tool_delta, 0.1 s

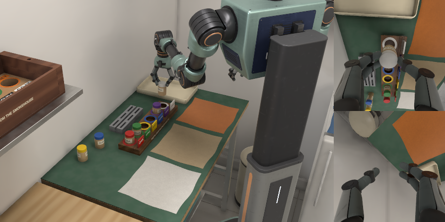R 381 942 1822, -17 94 28, -86 0 -51, 44, tips 0 -31 146, 12 30 146, -12 30 147. L -4 941 1733, -1 100 0, 91 1 -42, 32, tips 0 24 145, 12 -24 147, -12 -24 146. Base. Camera 1106, 1 54 84, 100 -2 0

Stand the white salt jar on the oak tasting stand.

R500500500500500500501t500501500i500500500m500501500 L502502517500500500485t500485495i500512496m500513496
